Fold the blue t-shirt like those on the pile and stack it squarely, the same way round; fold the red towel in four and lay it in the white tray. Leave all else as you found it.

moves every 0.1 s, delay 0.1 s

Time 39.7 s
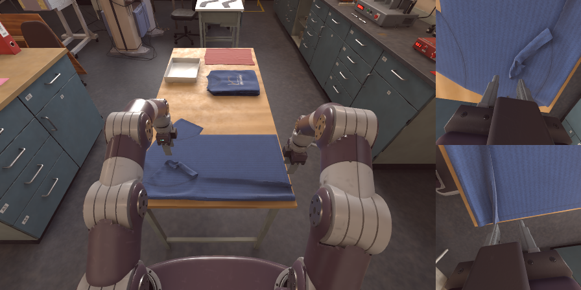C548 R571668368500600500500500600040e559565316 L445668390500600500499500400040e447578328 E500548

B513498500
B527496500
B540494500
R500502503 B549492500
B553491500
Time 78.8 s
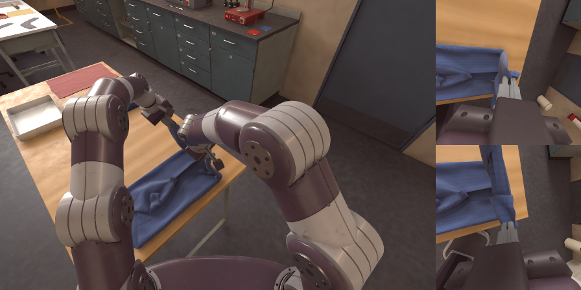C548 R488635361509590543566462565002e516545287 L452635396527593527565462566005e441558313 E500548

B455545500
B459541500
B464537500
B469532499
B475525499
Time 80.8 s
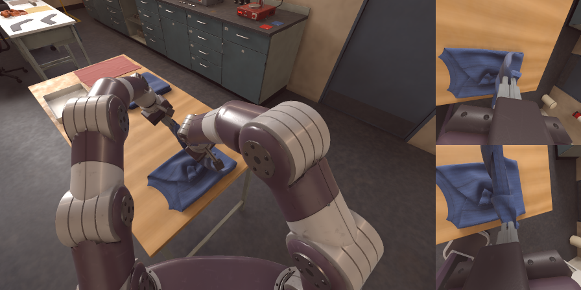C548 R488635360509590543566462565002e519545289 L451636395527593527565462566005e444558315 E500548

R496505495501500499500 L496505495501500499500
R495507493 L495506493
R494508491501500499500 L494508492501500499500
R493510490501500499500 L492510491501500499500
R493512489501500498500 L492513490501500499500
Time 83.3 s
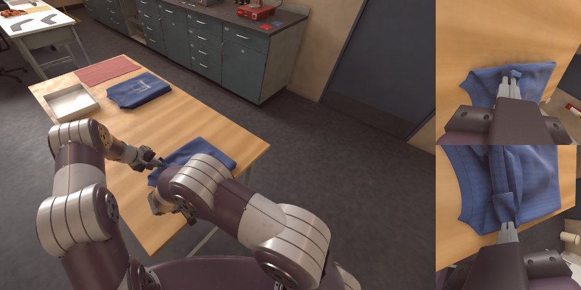C548 R471678342522583552559447560002e491574290 L434679378538584538560446560005e427575317 E500548

R500506498 L501505499
R501503499 L501503499501500500500
R501501499
hold
hold
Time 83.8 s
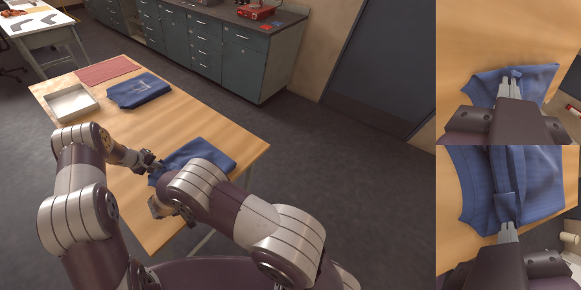C548 R471681341523582552559446560002e490576290 L433681378538584539559446560005e427577317 E500548

hold
R500499498500500500516 L500499498500500500514
R499499497500500500530 L498499497500500500528
R498498496 L497498496
R497498496 L497497495
R498498496499500501500 L498498495499500501500
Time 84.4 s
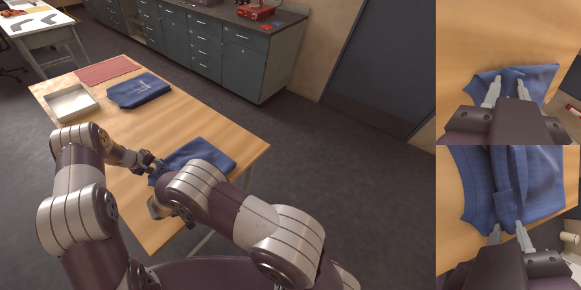C548 R470681340523582552559446560032e489576289 L432681377538584539559446560033e426576316 E500548

R498499496496500503500 L498499496497500503500
R498501496493501505500 L498500496494500506500
R497502494490501506500 L497501495491500508500
R496502492488502508500 L495502493489500510500
R494501491487502509500 L493501492489500511500
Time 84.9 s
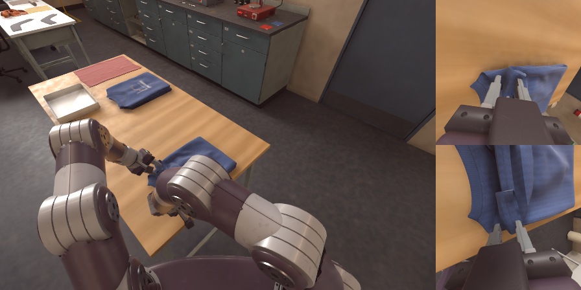C548 R468681338517589542563457565032e492572292 L430681375530591530564458564033e428573318 E500548

R493500491488501508500 L493500491490500511500
R492499490490500507500 L492499491492500509500
R491499489491500507500 L491498489493500508500
R490498488492500507500 L490497488493500507500
R492497489493500507500 L492497489493500507500
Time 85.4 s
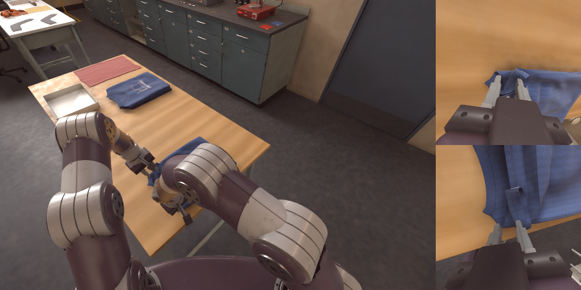C548 R463682333505597524569479570032e494569294 L426682370515598515569479569033e431571319 E500548

R493495492494500507500 L493496492493500507500
R497492495494501504500 L496492495495500505500
R500488497495501501500 L499487497497500503500
R501483498495500500500 L501482498498500503500
R501479498495500500500 L501479499498500502500
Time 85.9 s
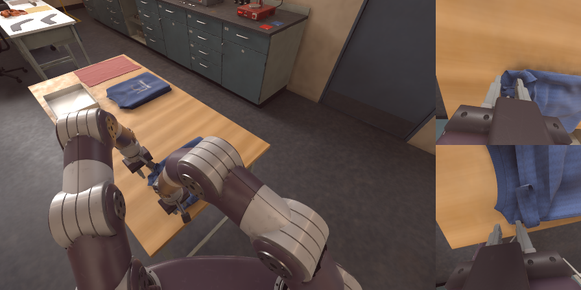C548 R461678330498599514570491571032e496565295 L423678367506600506570491571033e433568319 E500548

R503479499495500499500 L502479500498500502500
R505481502496500499500 L504480502498500502500
R508482506496500499500 L508481506498500502500
R511482509495500499500 L512481509498500502500
R514482512495500499500 L514482512498500502500
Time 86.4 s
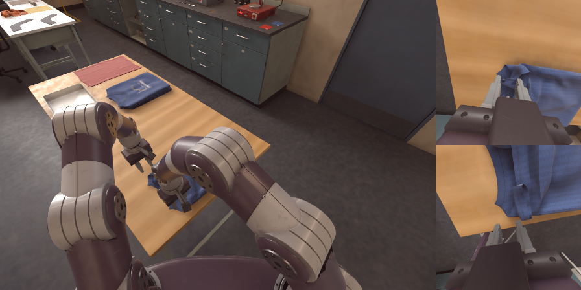C548 R463668332499600506570496571032e501560296 L425668369502600503571496571033e437563317 E500548

R515484512496500500500 L515484513498499502500
R513487510 L512487511
R509491506498501499500 L509491507499500500500
R505496502 L504495502
hold
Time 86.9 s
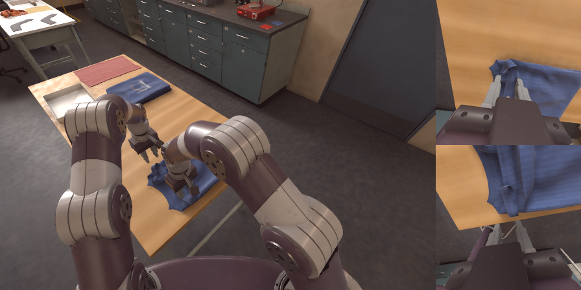C548 R469661337500600500570500571032e505558299 L430661375500600500570500571033e440564319 E500548

hold
hold
R503500502501500500482 L505500501500500501482
R505501507 L508502504
R507504513 L513504507500500500500
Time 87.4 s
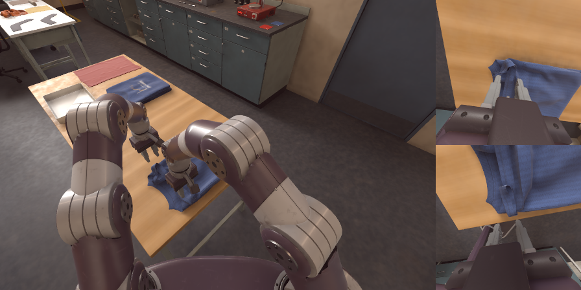C548 R470662338500600500571500571014e506559300 L431661376500600500570500571019e441564320 E500548

R509506517 L518506510
R512509520 L520509512
R512511521 L521510513
R512512519 L519511511
R511513516 L517513510
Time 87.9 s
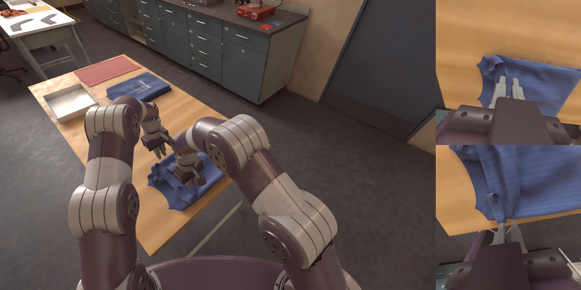C548 R474666348500600500571500571014e507564306 L440666381500600499570501571015e446571324 E500548

R510514512 L514514508
R509515509 L511515507
R507517507 L509517507
R507520505 L508519506
R506519504 L506519504
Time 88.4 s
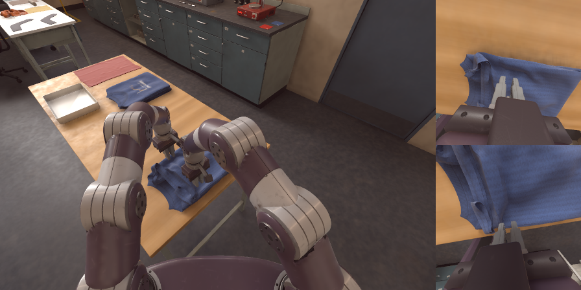C548 R478674354500600500571500571014e507570311 L446674386500600499570501571015e448578328 E500548

R504518502 L503518502
R500516498 L500516498
R497513495 L497513495
R494508493 L494509492
R493504491 L493504492
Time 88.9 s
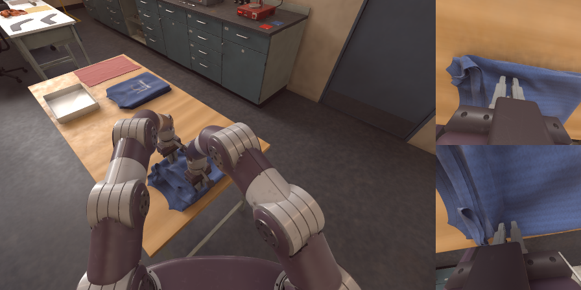C548 R479684354501600500571500571014e505576313 L446684386500600499570500571015e448585330 E500548

R492502490 L492501490
R492500490 L491499490
R491499489 L490499489
R490499488 L490499488
R489500487 L489499487
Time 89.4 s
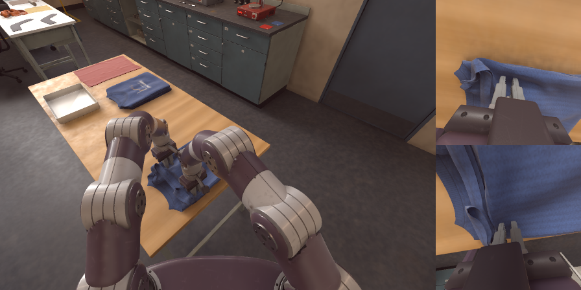C548 R475685350500600500571499571014e503576311 L442685382500600500570500571015e446582329 E500548

R489500486 L488499487
R489499487 L489499487
R490499488 L490499488
R493499491 L493499490
R495499493 L495499493
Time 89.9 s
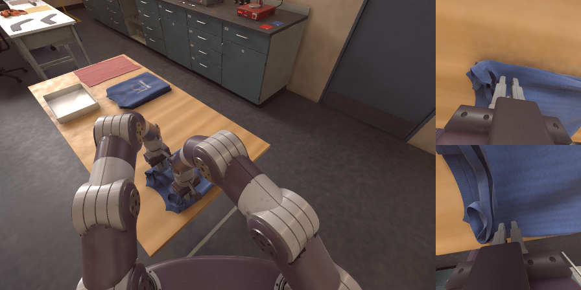C548 R468685343501600500570499571014e499576307 L435685375500600500570500571014e442578326 E500548

hold
hold
hold
hold
L501498499
R501498499 L501497499
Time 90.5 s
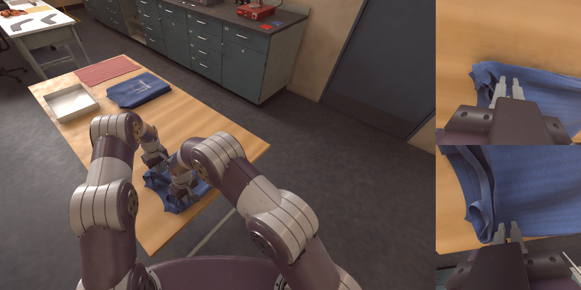C548 R467685342500600500571500571014e498576307 L434685374500600500570500571014e441577326 E500548

R500496499 L500495499
R499493498 L499493498
R499492497 L498493496
R498494495 L497494495
R496497493 L496496494
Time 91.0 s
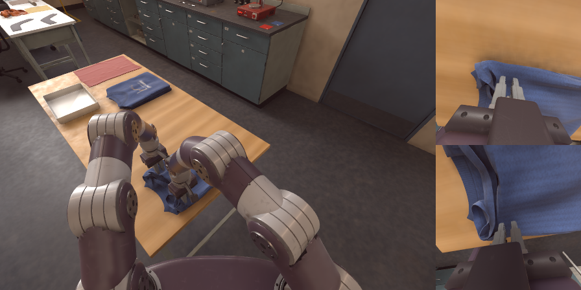C548 R466683341500600500571500571014e498574306 L434683373500600500570500571015e441575325 E500548

R494499491 L494498492
R492499490 L492499490
R492499490 L492499490
R492499491 L492499490
R493500491 L492500490
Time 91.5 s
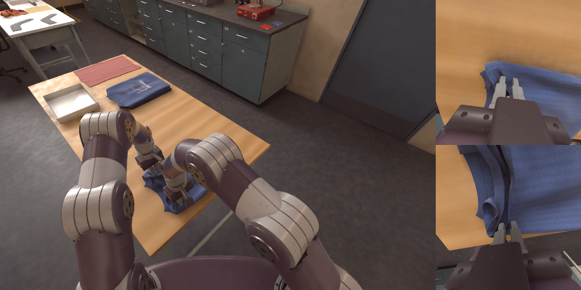C548 R462682337500600500570499571014e496574303 L430683369500600500570500571015e438573323 E500548

R493502491 L493501492
R495503493 L495502493
R496504495 L496504494
R498506496 L498506496
R499507497 L499507498
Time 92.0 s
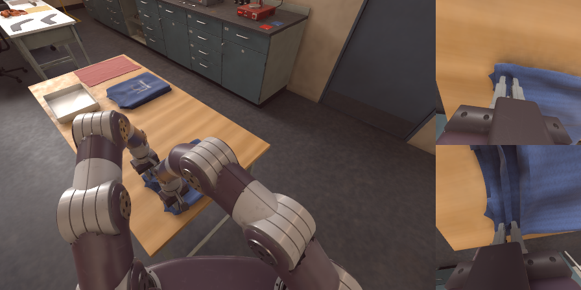C548 R459684334500600500571499571014e494576302 L426684366500600500570500571015e436573323 E500548

R500505498 L500505498
R500502499
hold
R501498499 L501497499
R501492499 L501492500
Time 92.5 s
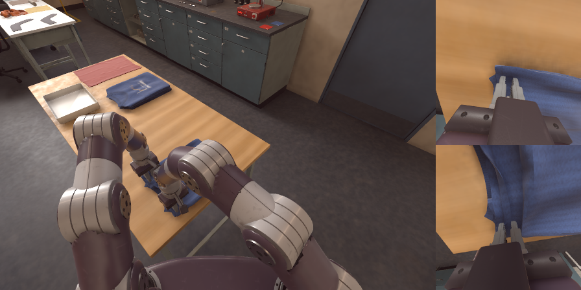C548 R459686333500600500571500571014e493576302 L426686366500600500570500571015e436574323 E500548

R501486500 L501486500
R501480500 L502480499
R502477500 L502477500
R503478501 L503477501
R504480502 L504479502
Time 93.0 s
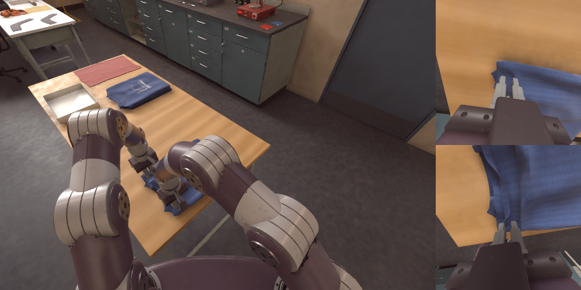C548 R459678334500600501570500571014e496570301 L426678366500600500570500571015e437568320 E500548

R505480504 L505480504
R507480505 L507479506
R508479507 L508480506
R509481507 L509480506
R507485505 L507484506
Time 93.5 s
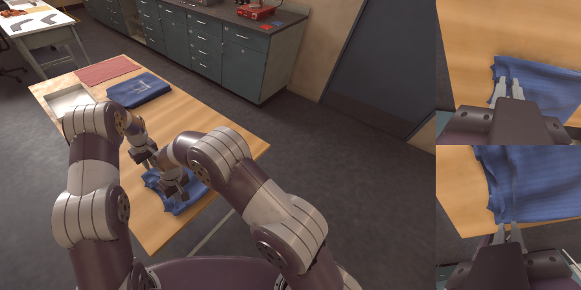C548 R462668336500600500571500571014e499565300 L429668369500600500570500571015e439564318 E500548

R505490503 L505489504
R503494502
hold
L501499499
hold
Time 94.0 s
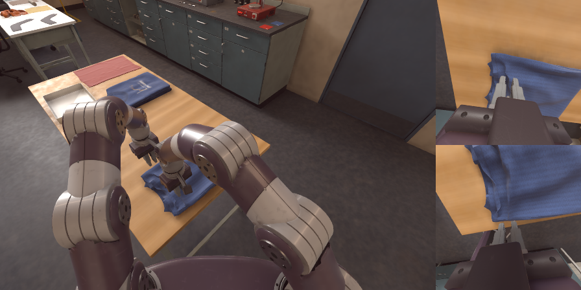C548 R464664338500600500571500571014e502563300 L431664371500600500570500571015e440562317 E500548

B501499500
B506494500
B515485500
B525475500
B534467500
B540461500
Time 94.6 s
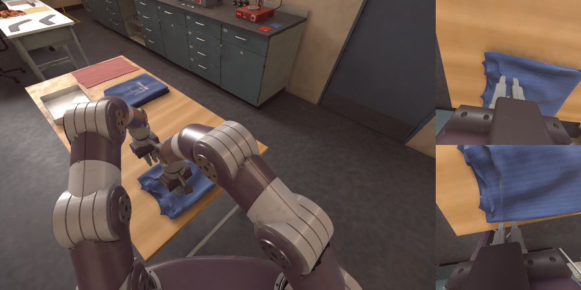C548 R465664339501600501571499571014e505562303 L432664371500600500570500571015e444563321 E500548

B543458500
B543458501
B539462500
B532469500
B523477500
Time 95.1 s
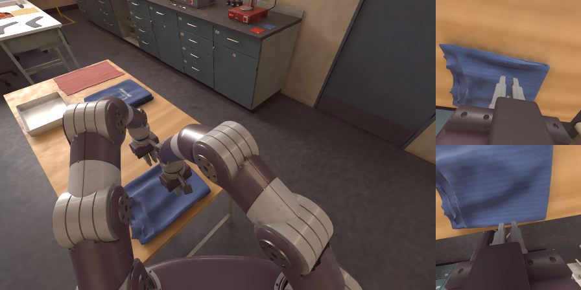C548 R463664338500600500571500571014e502562300 L430664370500600500570501571015e441562317 E500548

B512487500
hold
R498499497500500500500
hold
hold
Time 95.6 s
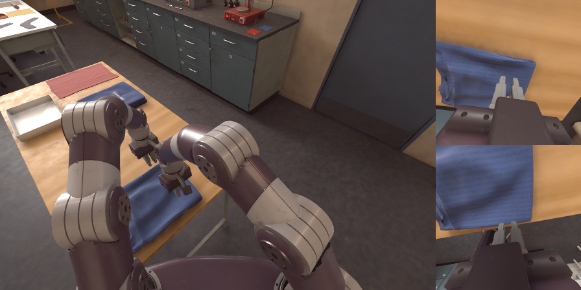C548 R463664338500600500570500571014e502563300 L431664370500600500570500571015e441562318 E500548

hold
hold
hold
hold
hold
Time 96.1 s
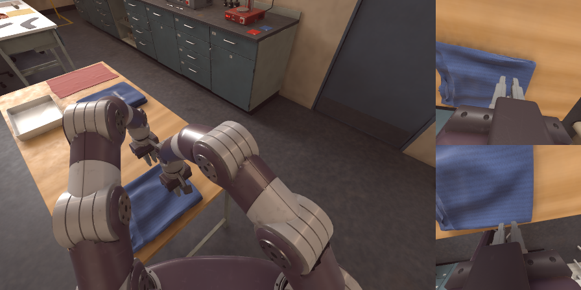C548 R463664338500600500571500571014e502563300 L431664371500600500570500571015e440562317 E500548

hold
R503500501500500500526 L503499501500500500526
R505500502 L505499502500500501500
R507500503499500501500 L508500504
R509501505499500502500 L510501507500500502500
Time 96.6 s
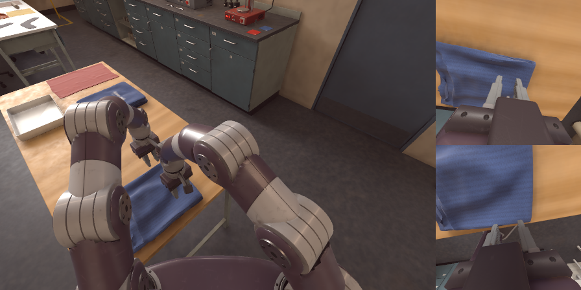C548 R464664339500600500570500571040e502563300 L432664371500600500570501571041e441563318 E500548

R512504508498500502500 L513503509499501503500
R514506509498501502500 L515505510499501503500
R514507510498501502500 L515506511499501503500
R513508509498500502500 L514507511499500503500
R512509508498500502500 L512509510499500503500
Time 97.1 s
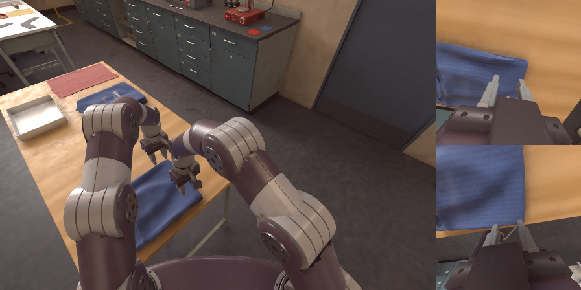C548 R470667344496600496571506570040e506565306 L438667377494600497571506570041e447569323 E500548

R511510507498501503500 L512510509500501503500
R509510507498501503500 L510510508500501503500
R509511506498501502500 L509511507499501503500
R508513505498500502500 L508513506499501503500
R506514505498500502500 L507515506500501503500
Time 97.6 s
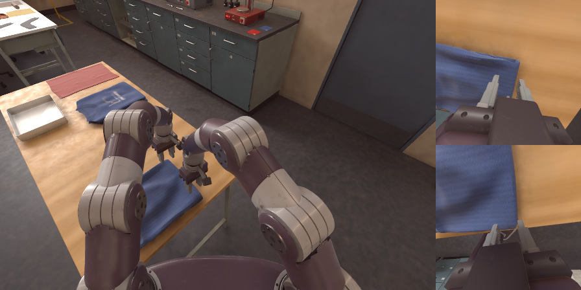C548 R475673348492599491571512569040e509569311 L443673382489599495571511569041e451577327 E500548

R505514504499500502500 L506514504500500503500
R504511503499501502500 L504512502500500502500
R503508501 L503508501500500501500
R501505500 L502505501500500501500
R501502499
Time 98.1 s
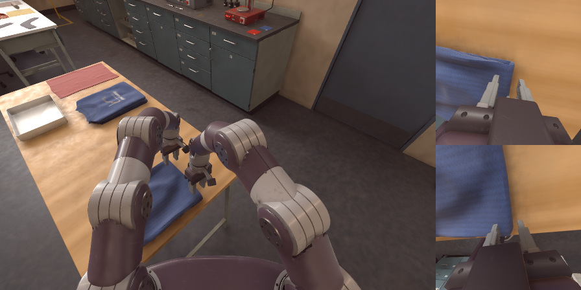C548 R477679350489599489571516568040e509573314 L445679384485599495571514569041e453582330 E500548

hold
hold
hold
R500500499 L500500498
R499502498 L499502497
R498504497 L497504496
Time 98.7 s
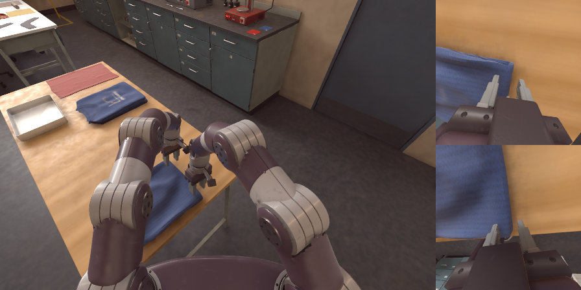C548 R477680350489599489571515568040e509574314 L445680384485599495571515569041e453583330 E500548

R498506496 L497506496
R498507497 L497507497
R498508497 L498508497
R499508498 L499508498
R500509499 L500509498
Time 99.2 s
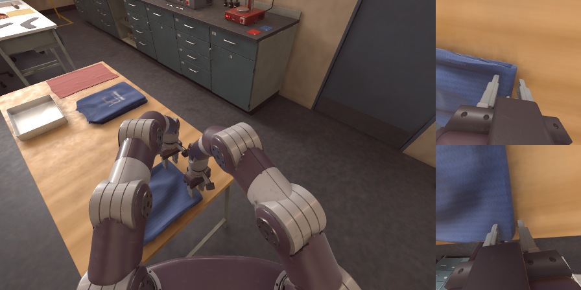C548 R476685349489599489571515568040e507577315 L444685382485599494571515569041e452585330 E500548

R501509499 L501509499
R501508499 L501508499
R501506499 L501506499
R501504499 L501504499
hold
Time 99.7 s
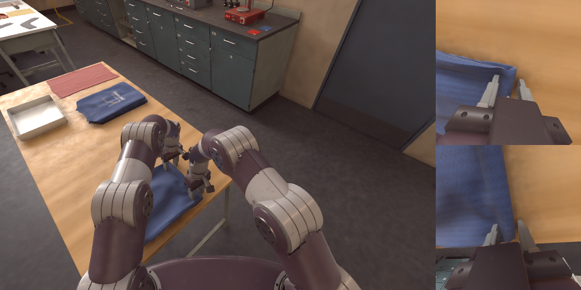C548 R476688349489599489571516568040e507580316 L444689383485599495571515569041e452588332 E500548

hold
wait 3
R501502499500500500496 L500501498500500500495
R500502498500500500492 L500501498500500500491
L499501498
R500503498500500499496 L499502498500500499496
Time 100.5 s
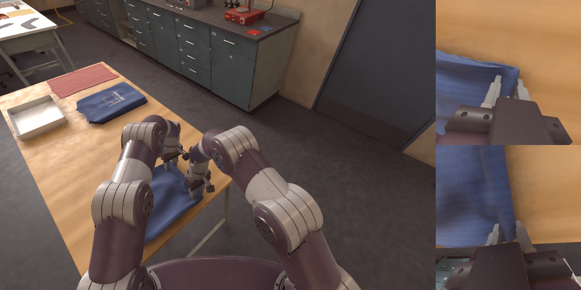C548 R475688349488599489571516568032e507580316 L443689383484599495571515569032e452588332 E500548

R500503498
R500503498500499499495 L500502498500500500496
R500503497 L499502497
R500503498501500500494 L499502497500500500494
R500504497
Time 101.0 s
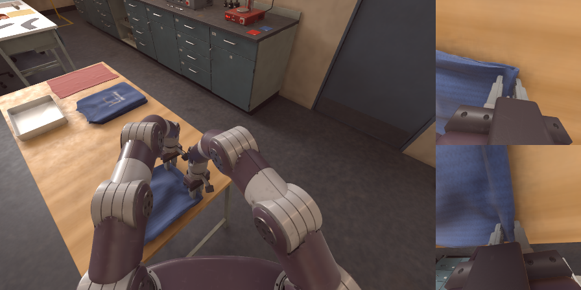C548 R475688349489599488571516569023e506580316 L443689382484599494571515569022e452588332 E500548

R500504497500500500493 L499503498500500500495
R500504497 L499503497
R500504497500500499493 L499503497500500499493
R500504497 L499503497
R500505497500500499492 L498504497500500500492
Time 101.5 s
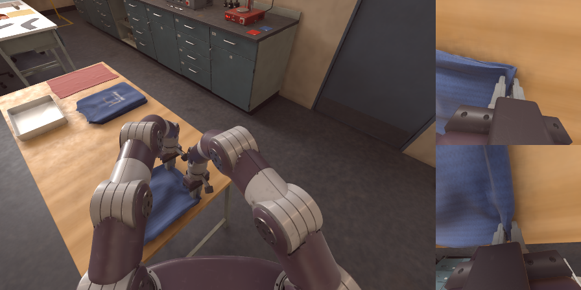C548 R474688348488599489571516568015e506579316 L442689382485599495571515569016e451587332 E500548

R500505497500499499492 L498504497500500500492
R500506497500499499495 L498505497499500500494
R500505498500500499495 L498505497499500500494
L498504498500500500495
L499504499
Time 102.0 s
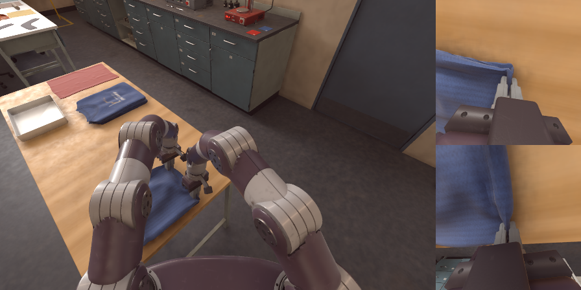C548 R473688348489599489571516568009e505580316 L442689381485599494571515568008e451587332 E500548

hold
hold
R501504497 L500503499
R501501497 L500500499
R500497497500500499500 L499496499501500499500
R500493497501500498500 L499492499501500498500
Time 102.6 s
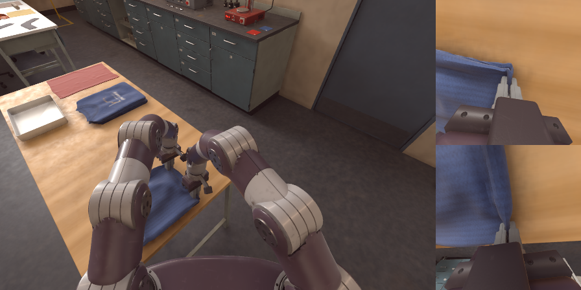C548 R474687347489599490572515568008e506578315 L442688381485599495572514568008e451586331 E500548

R500487497 L500486498501500498500
R500483497502499498500 L500482497501500498500
R500480497502499498500 L500479497501499498500
R500479498502500498500 L499479497501499497500
R499479498502500498500 L499479497501500497500
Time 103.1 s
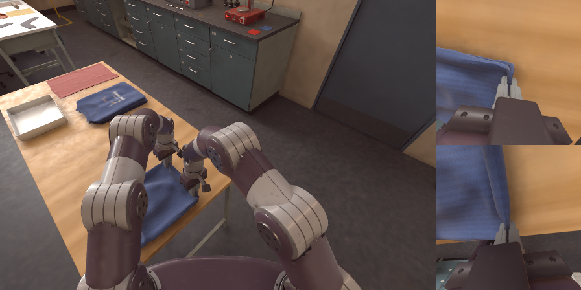C548 R473679346492599493572510569008e506572311 L441679380490599497572510569008e449578327 E500548

R498480497502500498500 L499479497500500497500
R498480496502500498500 L498479496500500497500
R498480496502500498500 L498479496501500497500
R498480495502500498500 L497479495501500497500
R497480495502500498500 L497479495501500498500
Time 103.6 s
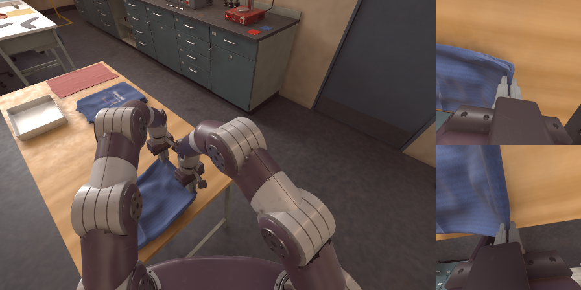C548 R472669345496600496572506569008e506566307 L440670378495600498572505569008e447571324 E500548

R497481495501500497500 L497480495501500498500
R497482495501500498500 L497482495501500497500
R497485495502500498500 L497485495
R498488496 L498487495500500498500
R499491497 L499491496500500499500
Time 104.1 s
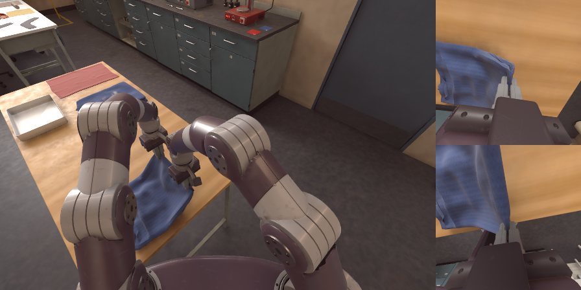C548 R470660343500600500572501569008e506560301 L438660376499600500572501569008e445563319 E500548

R499494498 L499494498
R500497498 L500497499
L501498499
hold
R501499499
hold
R501497499 L501497499
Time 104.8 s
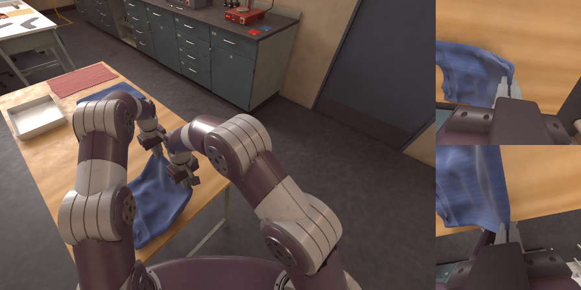C548 R469659342500600499572501569008e506559301 L438659376500600500572500569008e444562318 E500548

R501493499e499494500 L501493499e499494501
R501488499e499489501 L501488499e499489501
R501484499e499485501 L501484499e499485501
R501481499e499482501 L501481499e499482501
R501476499e499478500 L501476499e499478501
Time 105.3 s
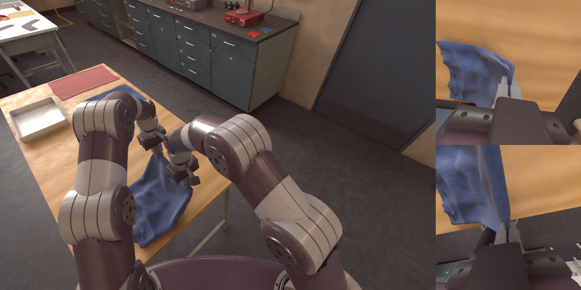C548 R469658342500600500572501569008e506559301 L438659376500600500572500569008e444562318 E500548

R501473499e500476500 L501473499e500476500
R501470499e501475499 L501470499e500475499
R501472499e500475499 L501471499e500476499
R501476499e499477500 L501475499e499478500
R501477499e499478500 L501476499e499478500
